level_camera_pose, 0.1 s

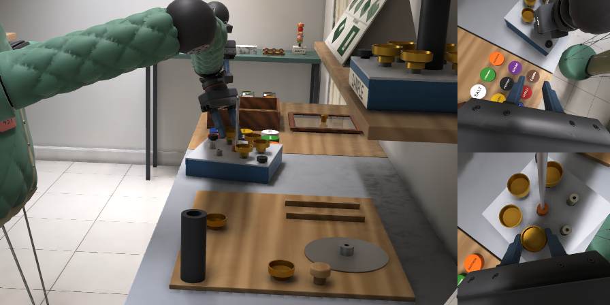R 18 459 1833, 33 87 -36, -74 0 -67, 46. L -19 348 2045, 9 88 -47, -98 -1 -19, 37. Base. Camera 547, 1 27 96, 100 -3 0
R504615708533587464426500433046 L495587761509588453402499481037 B500500500

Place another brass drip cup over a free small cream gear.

R504617708532587464426500433035
